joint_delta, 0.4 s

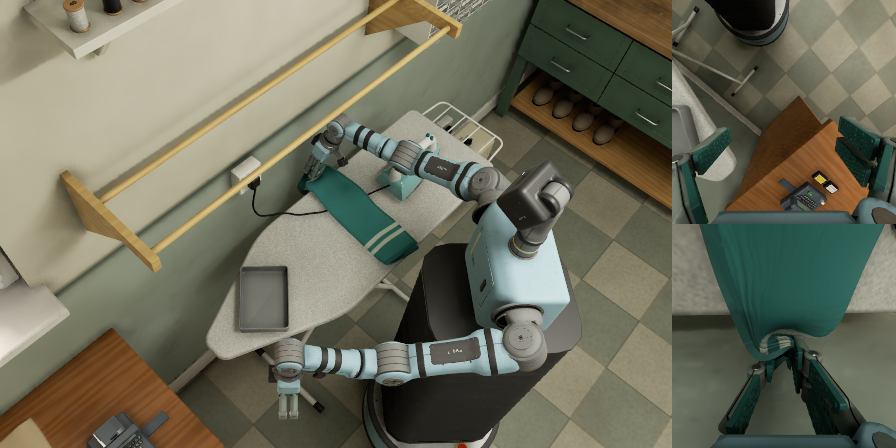R joints 46 43 32 39 -73 6, 470 -564 899, 31 -1 -95, 65 73 21, 20. L joints 65 0 45 0 -110 0, 552 212 1009, 0 0 -100, 0 100 0, 120. Torso joints 413. Camera 568 733 2571, -8 -54 -84, -100 4 7

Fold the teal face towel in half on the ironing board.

R477525508528505488540 L502500495500502500500
